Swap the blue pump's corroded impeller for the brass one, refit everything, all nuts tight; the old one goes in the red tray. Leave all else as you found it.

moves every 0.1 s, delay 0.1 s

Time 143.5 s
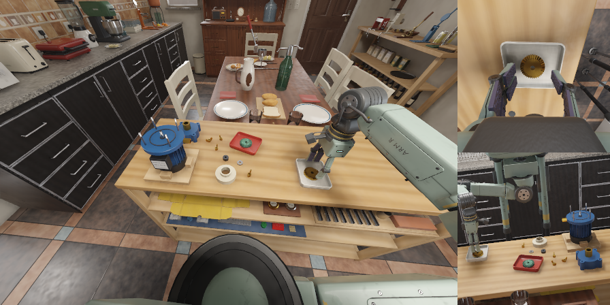C547 R576604334500600500489500401066e587556245 E505547

hold
R500507501
R500515501499500500500
R501518501
R501516501
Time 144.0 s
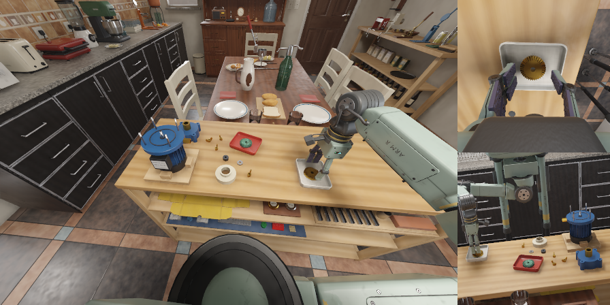C547 R576608334500600499489500401066e587558246 E505547

R500512501
R500508501
R500504500
hold
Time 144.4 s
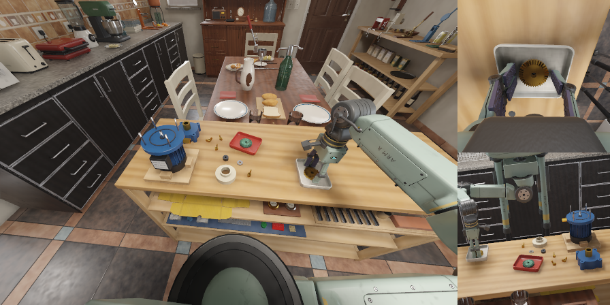C547 R577612335500600499489499401066e587560246 E505547

hold
R500500500500500500460
R500500500500500500460
R500500500500500500460
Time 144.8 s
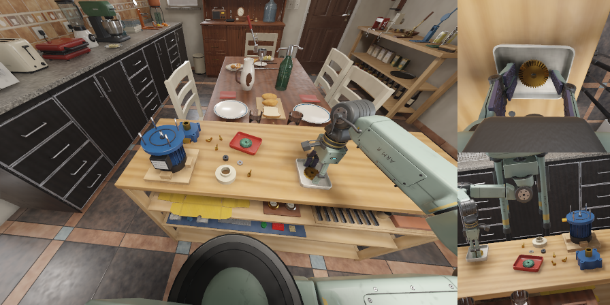C547 R577612335500600499489500401062e587560246 E505547

R500500500500500500460
R500500500500500500460
R500500500500500500490
R500500500500500500490
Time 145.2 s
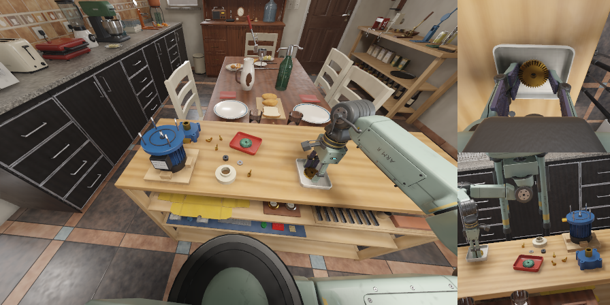C547 R577612335500600499489499401054e587560246 E505547

R500500500500500500490
hold
hold
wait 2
R500488500
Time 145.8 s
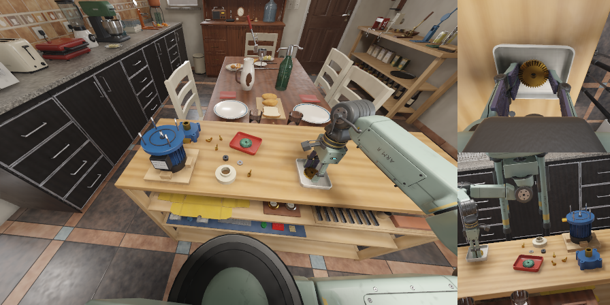C547 R577612335500600499489499401054e587560246 E505547

R498476500
R489466501
R478463502
R462467504500500500500
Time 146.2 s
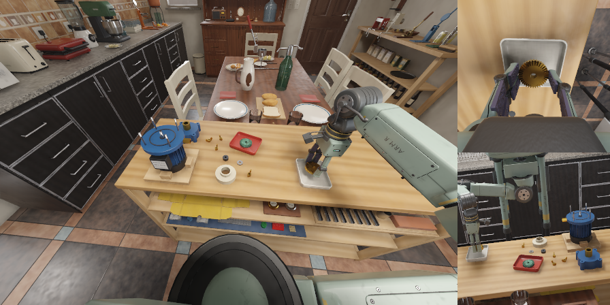C547 R572600335500600500489500401054e586554247 E505547

R448474505
R443478505
R441477505
R442477505e489476525
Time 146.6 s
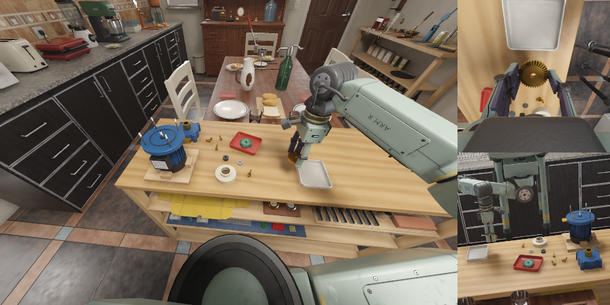C547 R550590337501600500489500401054e583545256 E505547

R442478505
R443478505
R441477505
R442478506e484488538
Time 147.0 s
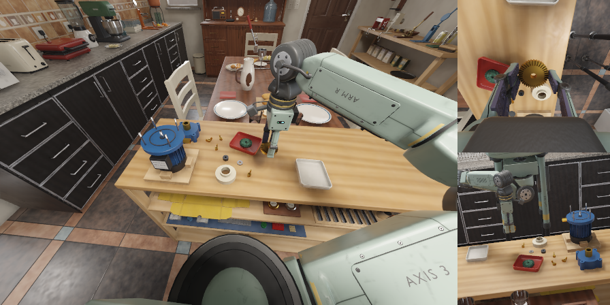C547 R528581339501600500489500401054e579537265 E505547

R443478506e482492541
R442478506e478492543
R442477505e474493544
R442477505e471495545
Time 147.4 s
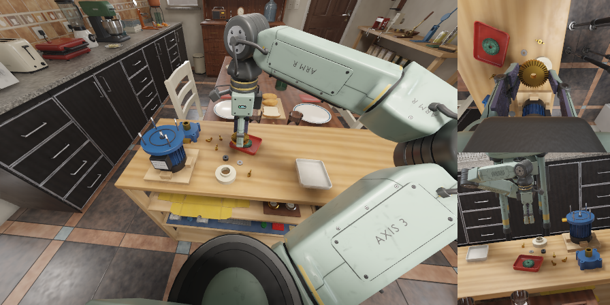C547 R501571342500600500489500401054e568531286 E505547

R442478505e466496545
R442479505e462490539
R441480505e457495541
R441482505e454494537
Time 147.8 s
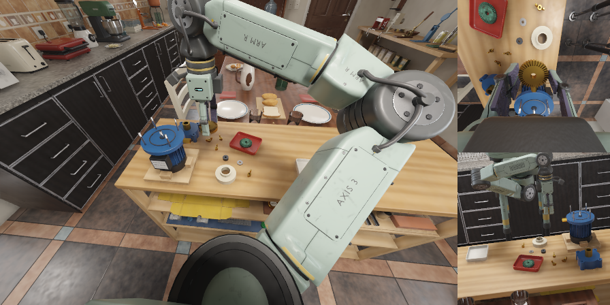C547 R476562344500600499489499401054e551528305 E505547

R441486505e452493531
R440487505e449498531
R442492505e450500527
R455507504
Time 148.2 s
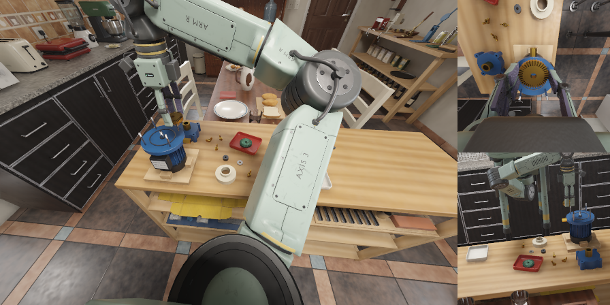C547 R450557347500600499489499401054e530527318 E505547

R471522503
R486526502
R496522501
R501511500
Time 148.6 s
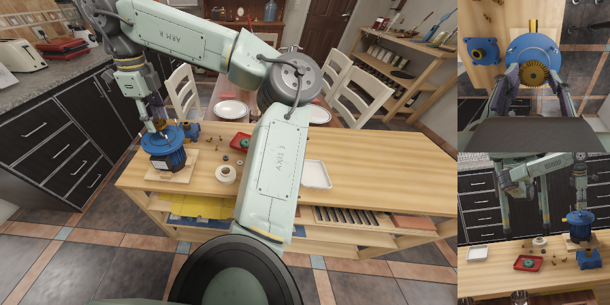C547 R442566348500600500489500401054e525530322 E505547

R502503500
hold
hold
R500505500
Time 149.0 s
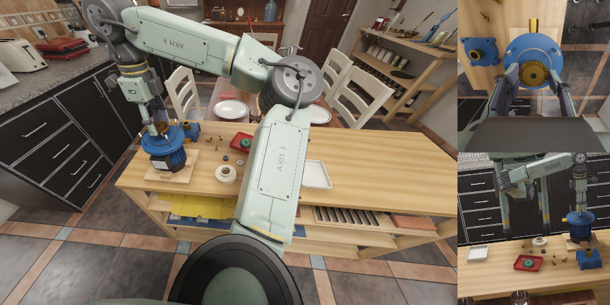C547 R443567348500600500489500401054e526530322 E505547

R500509500
R500511500
R501510500
R501509500
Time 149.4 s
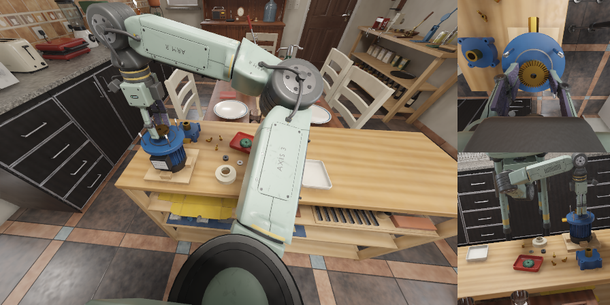C547 R443571348500600500489500401054e527532323 E505547

R500506500
R499503500
R500501500
hold
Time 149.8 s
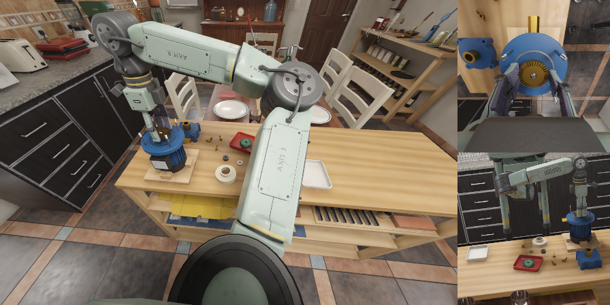C547 R443573348500600500489500401054e527533323 E505547

hold
R500502500
R500505500
R500506500
R500504500
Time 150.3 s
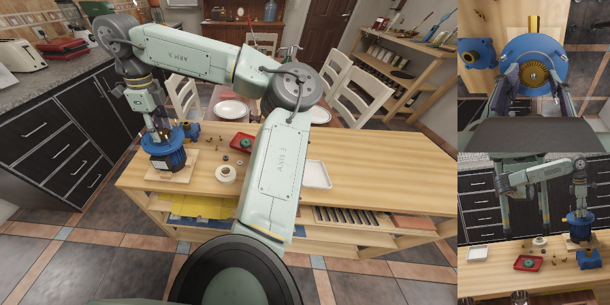C547 R443574348500600500489500401054e527534323 E505547

R500502500
hold
hold
R500502500500500500514
hold
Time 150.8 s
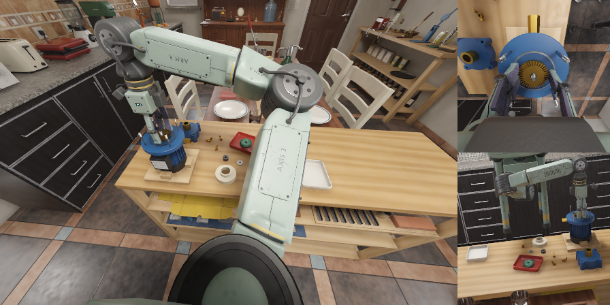C547 R443575348500600500489500401054e527534323 E505547

hold
hold
hold
hold
